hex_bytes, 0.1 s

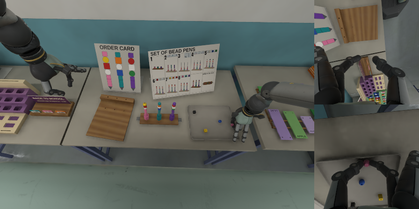R 444 741 314, 0 100 -2, -4 -2 -100, 12, tips 0 -16 144, 23 99 133, 0 14 146, -23 97 134. L -362 429 336, 1 100 0, -33 0 -94, 27, tips 0 23 144, 23 -100 131, 0 -22 146, -23 -102 129. Base. Head 2 59. Camera 763, 0 86 52, 100 0 0

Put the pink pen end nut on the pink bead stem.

8008017817FC8017E4FFF8008008008007E8812800800800800800800800800800800800800C89800800800800800800800800800800800800800800800800800
